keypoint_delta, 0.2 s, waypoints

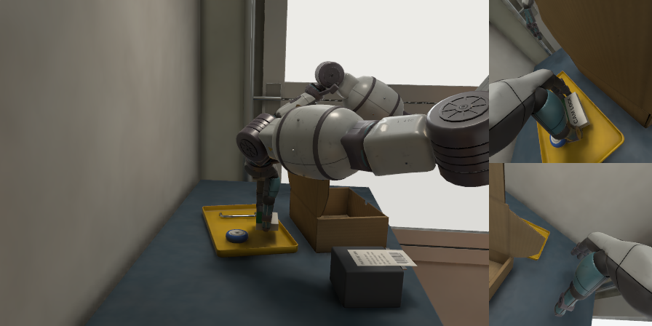R 147 273 1489, 0 100 0, -100 0 0, 119, tips 21 -14 152, 30 130 154, 6 130 155. L 62 393 1155, -1 100 1, -3 1 -100, 84, tips 22 -7 154, 30 -112 155, 6 -112 155. Base. Camera 455, 0 22 98, 100 -2 0

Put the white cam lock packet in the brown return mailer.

R500500500t500500500 L509440370502500515502500485t501489500i500506501m500504500 B499500500
